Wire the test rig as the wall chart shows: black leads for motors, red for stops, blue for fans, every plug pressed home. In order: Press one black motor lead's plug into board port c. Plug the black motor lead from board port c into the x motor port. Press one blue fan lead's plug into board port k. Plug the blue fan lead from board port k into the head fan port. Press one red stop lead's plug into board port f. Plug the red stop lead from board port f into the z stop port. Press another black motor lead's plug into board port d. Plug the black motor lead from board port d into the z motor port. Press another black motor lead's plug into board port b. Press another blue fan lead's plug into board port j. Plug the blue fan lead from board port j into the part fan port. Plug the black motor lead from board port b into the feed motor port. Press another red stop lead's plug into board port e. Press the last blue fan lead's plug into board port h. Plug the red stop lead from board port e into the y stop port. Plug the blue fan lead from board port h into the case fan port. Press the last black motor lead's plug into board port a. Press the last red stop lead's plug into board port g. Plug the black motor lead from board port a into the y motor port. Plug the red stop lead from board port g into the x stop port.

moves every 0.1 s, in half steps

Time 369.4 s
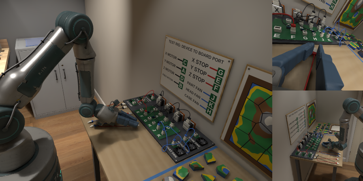C529 R507647421593535494498488401012e443530420

R496496410500550500500
R488498409500548500500
R482498407500548500500
R471498411501550502500
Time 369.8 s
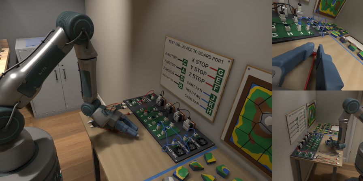C529 R506647403586535463465488407012e444530419

R460498415501550502500
R451500420498548501500
R444502425498548501500
R440504435500546500500
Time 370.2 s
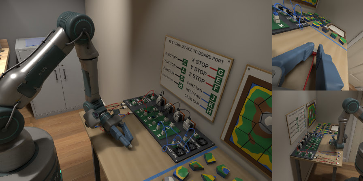C529 R497647387569536437436488424012e444530419

R441504443500542500500
R447506455500536500500
R456506465499528502500
R469508478499520502500
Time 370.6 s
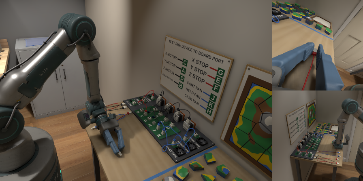C529 R487649378551535421419488442012e445532420

R480508486500512500500
R490506493
hold
hold
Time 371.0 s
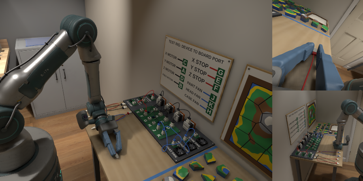C529 R484650376546535419416488447012e446533420

R499498497500500500500
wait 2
R498498499
R498498499500500500510
R498498499500500500506
